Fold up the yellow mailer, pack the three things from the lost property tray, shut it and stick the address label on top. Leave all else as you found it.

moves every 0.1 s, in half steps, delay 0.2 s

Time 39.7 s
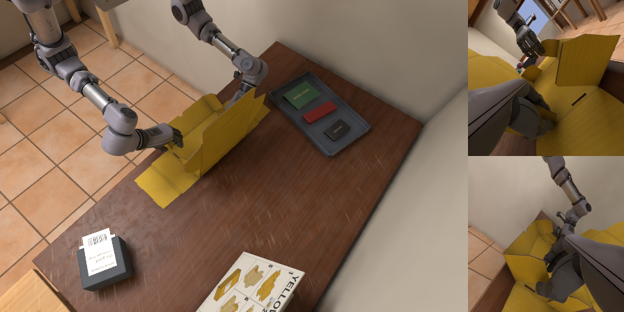C561 R453726383525597504569479569026t515527624i522568625m505568625r487567621l467569609e377664421 L511739413505596473566517574000t513462624i521449624m505448625r489447622l470445609e467670488

Ll502502499
Ll502502499
Ll502502499
R502500500t500503500i500498500m500498500r500498500l501497500 L500508502t504482494i499510496m500505498r500504498l502501500
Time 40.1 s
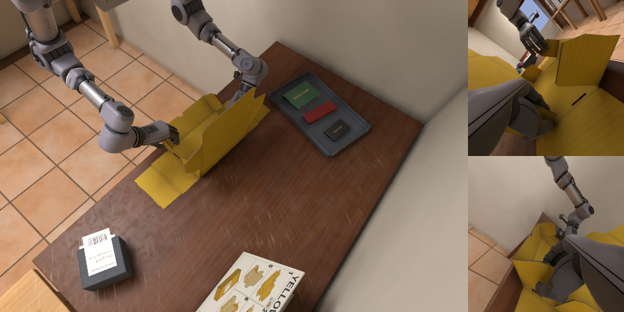C561 R451727385525597505569478569026t515527624i522568625m505568625r487567621l467569609e375662422 L511739413505596473566517574000t513462624i521449624m505448625r489447622l470445609e467670488

R506500500500500502500t500505500i500496500m500496500r500496500l501495500 L500514502t505472488i499515493m500508496r500505498l502502500
R508500498500498502500m500496500l501495500 L500516502t505472487l502502499
Rt500504500i500496500m500496500r500496500l501495500 L502512502i499517492m500509496l502503499
Rt500504500i500496500m500496500r500496500l501495500 Ll502503499
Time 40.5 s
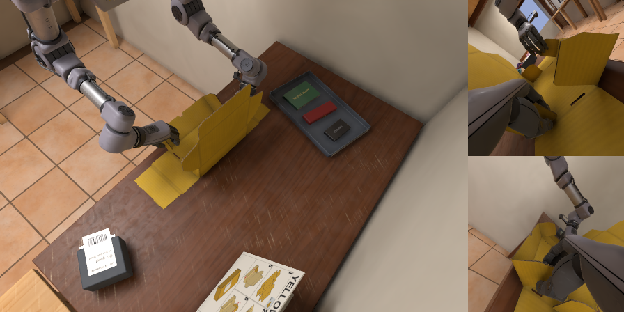C561 R451727385525597505569479569020t515530624i522565625m505565625r488565621l468565609e376663422 L511740413505596473566517574000t512460624i521448624m505448625r489447622l470445610e467670488

Rt500504500i500496500m500496500r500496500l501495500 Ll502502499
Rt500504500i500496500m500496500r500496500l501494500 Lm500509495l502503499
Rt500504500i500496500m500496500r500496500l501494500
R502500500t500504500i500496500m500496500r500496500l501494500 Lt506474488l502502499
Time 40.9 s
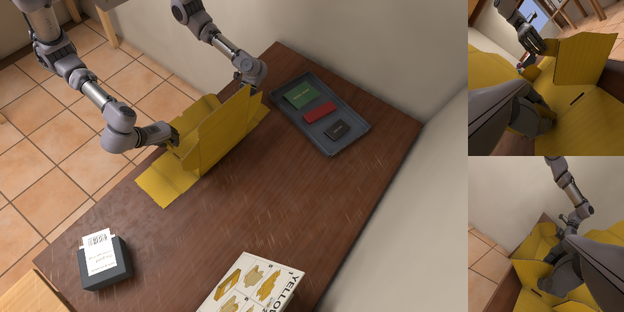C561 R452727385524597506568479570011t515534624i522561625m505561625r488560621l469559610e377663422 L511740413505596473566517573000t512460624i521448625m505448625r489447622l470445609e467670488

R502500498502500502500t500504500i500496500m500495500r500496500
R506500494506498506500t500505500i500496500m500495500r500496500
R513502489511496513500t500499500i500496500m500495500r500501500 Ll501502500
R519504483517494517500i500495500m500496500r500501500 Ll501501500
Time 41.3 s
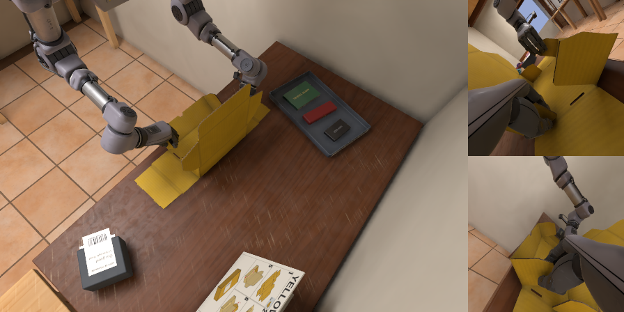C561 R452727385523597507569479570003t515538625i521556625m505555625r488556622l471553610e377663422 L511740413505596473566517573000t512460624i521448625m505448625r489447622l470445609e467670488

R521508481521494521500t501508497i500498499m500499499r500499500l500498500 Li499518491l501502499
R523512477523494521500t502521493i500494497m500497498r500498499 Ll502503499
R523516477521494519500t503531487i499489494m500495497r500496499
R523520479517494519500t504531486i499485493m500492496r500496498 Ll501501500
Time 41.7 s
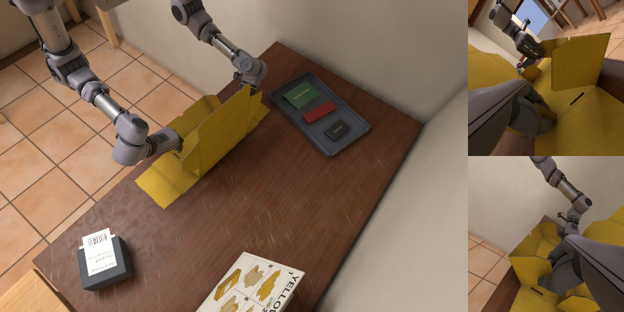C561 R455729382509597521568479570000t515538624i521553625m505553625r488556622l471552610e386668414 L511740413505596473566517574000t512460624i521448625m505448625r489447622l470445609e467670488

R521522481515496517500t503528486m500490494 Ll501502499
R519526483515500515500i499484492r500494498
R513528485513502513500t503527487
R511526489510502509500t503526487i499483492m500489494 Ll501501500
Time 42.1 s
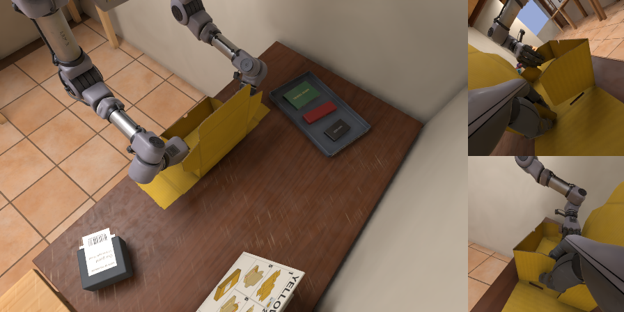C561 R459733378495594534569479569000t515542624i521554625m505555626r488556622l471551610e397671403 L511740413505596473566517574000t512460624i521448625m505448625r489447622l470445609e467670488

R506522494506502506500
R502516496502502504500r501493497
Ll501502499
hold
